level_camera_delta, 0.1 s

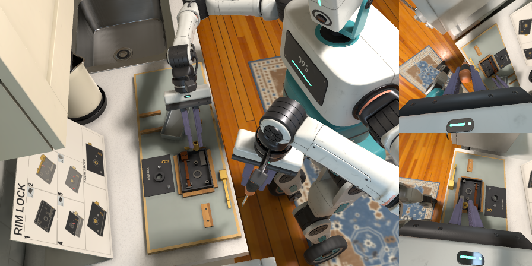R -99 931 613, 8 84 -54, -99 0 -15, 16. L 51 767 393, -16 98 8, -95 -17 27, 28. Base. Camera 1932, -8 82 57, 100 9 0

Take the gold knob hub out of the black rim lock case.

R502508539501500499484 L500499500500500500472 B500500500
